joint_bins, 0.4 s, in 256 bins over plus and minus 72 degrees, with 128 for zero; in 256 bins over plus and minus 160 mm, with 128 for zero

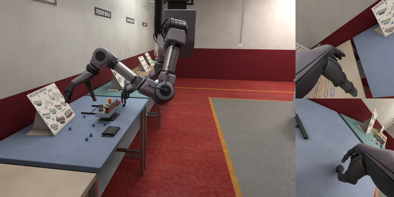R joints -10 36 64 -2 -47 85, 311 -664 40, 0 0 -100, 26 -96 0, 22, tips 15 21 124, 23 72 126, 5 43 74, -11 40 66, -27 38 59. L joints 10 30 120 26 -90 14, 498 375 335, 0 0 -100, -100 0 0, 96, tips 15 12 123, 26 -105 124, 5 -106 125, -16 -106 122, -40 -102 103. Torso joints 689. Base. Camera 293 1498 615, -9 -97 -24, -100 9 1

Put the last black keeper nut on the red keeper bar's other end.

131 126 121 126 132 127 17 128 135 128 127 121 128 128 128 128 128 128 128 128 128 128 128 128 128 128 128 128 255 128 128 128 128 128 128 128 128 128 128 128 128 128 128 128 128 128 128 128
